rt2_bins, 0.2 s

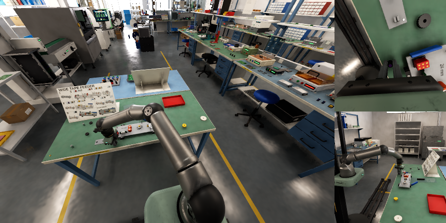R 519 417 816, 0 0 -100, 97 -26 0, 13. Base. Camera 13 132 1565, 70 -16 -70, -22 -98 0

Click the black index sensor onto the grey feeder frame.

0 128 126 145 128 128 128 255 128 128 128
